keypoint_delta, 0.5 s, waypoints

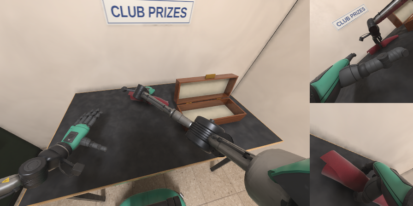R -44 491 543, 5 98 20, 26 -21 94, 54, tips 15 12 124, 24 83 126, 6 80 125, -10 41 66, -21 39 60. L -271 455 251, 10 85 51, -15 52 -84, 96, tips 123 -8 35, 27 -143 96, 5 -153 102, -18 -145 97, -40 -123 85. Base. Camera 519, 2 70 71, 100 -2 0

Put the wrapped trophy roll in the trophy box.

R500500500504498515496504485t500508500i500490500m500490500r500500500l500500500 Lt500500500i500500500m500500500r500500500l500500500 B500500500
